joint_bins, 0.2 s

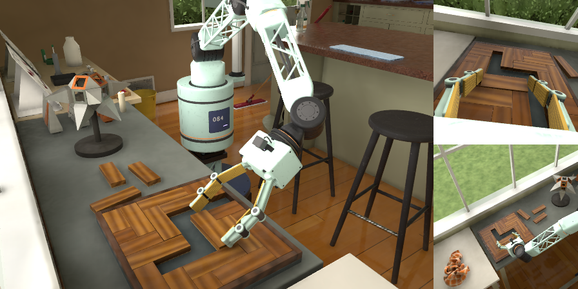R joints 16 62 67 111 -58 118, 978 -549 53, -1 -82 -58, -100 0 0, 133. Torso joints 17. Base. Camera 1561 -887 581, -77 47 -44, 53 85 -2

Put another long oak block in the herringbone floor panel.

128 129 127 128 127 128 215 128 128 128 128
